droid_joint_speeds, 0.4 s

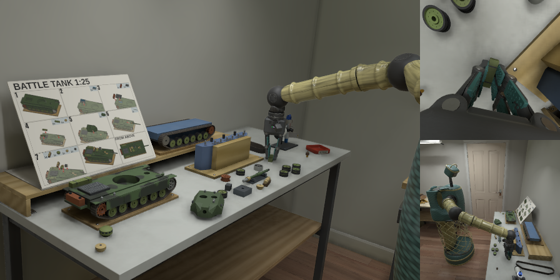R joints 112 61 42 65 -67 -70 -113, 785 -735 26, 0 0 -100, 95 31 0, 17. Torso joints 626. Camera 119 772 512, 52 -81 -26, -83 -55 7

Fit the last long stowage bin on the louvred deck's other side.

[0.05, 0.01, -0.01, 0.02, -0.01, -0.03, 0.01, 0.87, 0.000]
